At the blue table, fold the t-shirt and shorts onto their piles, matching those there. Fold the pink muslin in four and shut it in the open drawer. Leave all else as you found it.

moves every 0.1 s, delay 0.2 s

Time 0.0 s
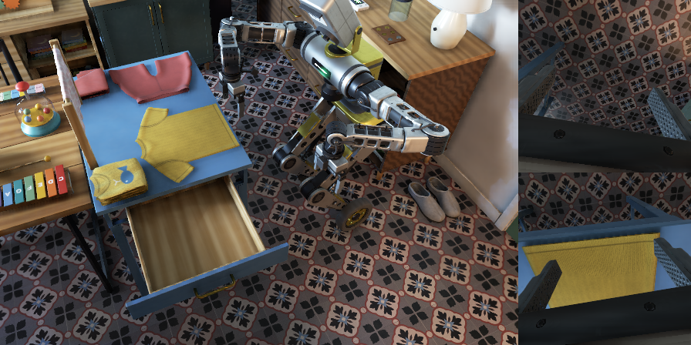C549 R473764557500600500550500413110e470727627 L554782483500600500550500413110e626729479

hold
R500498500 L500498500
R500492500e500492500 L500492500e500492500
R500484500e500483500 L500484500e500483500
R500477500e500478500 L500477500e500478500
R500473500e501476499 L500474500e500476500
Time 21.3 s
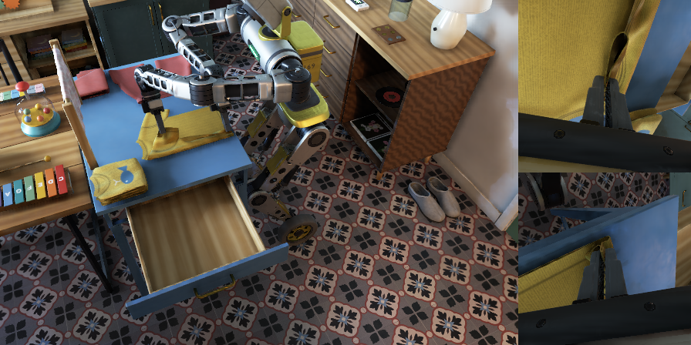C549 R468787549523581446532441426005e414732638 L407781540521584451533446422004e452720527

R499502501497500498500e501502508 L497510506497501499500
R499501500498500499500e500500504 L498506503
Re500501502 L499502501499500500500
R500500500
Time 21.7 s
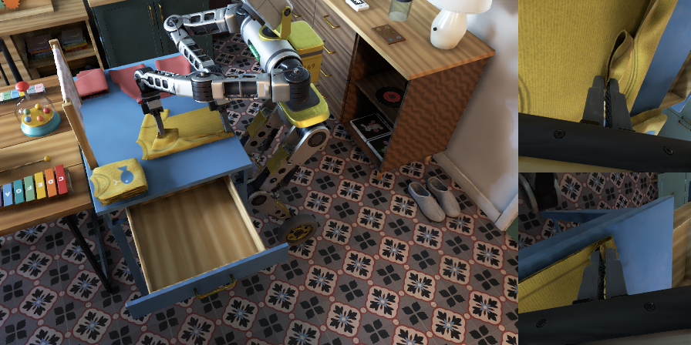C549 R467788550525577441530436429005e415734642 L406786543523581446531442425004e452724535

hold
hold
hold
R500499500500500500514 L500499500500500500514
R500497501500500500518 L500497501501500500518
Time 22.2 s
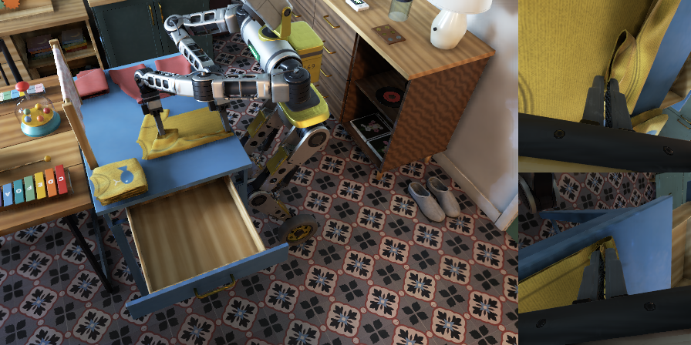C549 R467788550525577441530436429005e415734643 L406786543523581446532441425004e452724536

R499497503 L499497504503500501500
R497499507500500500504 L497497507504500502504
R496498508 L495497509505500502500
R496498509 L495497510505500502500
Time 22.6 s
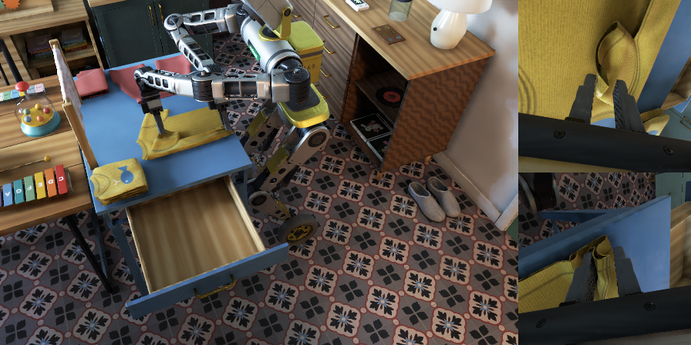C549 R467786551525577441530436429026e415733645 L405785545522583449532445423026e452723535

R495496511501500500500 L495496511506500503500e499492500
R494495514502500501503 L495495512507500503500
R494494515503500501500 L495495512508500503500
R494495515503500501500e500484513 L495496512508500503504
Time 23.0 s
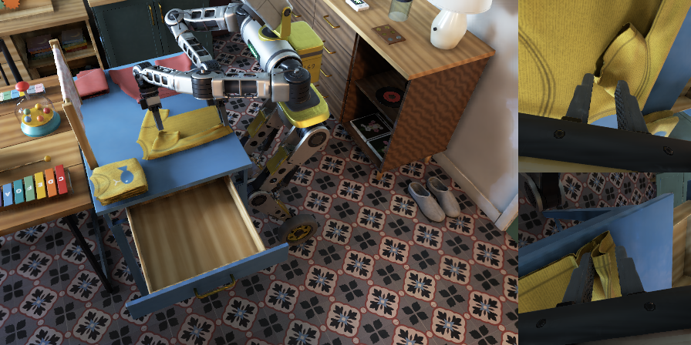C549 R465785556525577442530437429029e415731649 L403783549519588456534452419026e452721535

R493495515503500501500e501484513 L495495512507500504500
R492494516504500501506 L495494512508500504505
R488491520506500503500 L499490508509500504500
R483489525508500504506 L503486502510500504505
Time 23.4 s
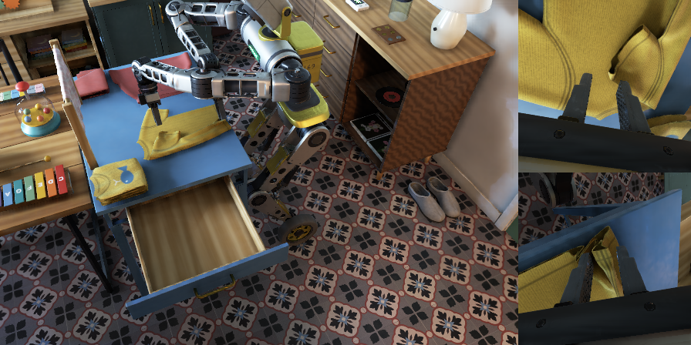C549 R461782564523581446531441425035e416723656 L401781555513594468536465414035e452718532

R481488528510500504500 L506484500511500504500
R481488528510500504505 L506484501510500504506
R481487528510500504500 L506484501510500504500
R482488526509500504500 L506484500510500504500
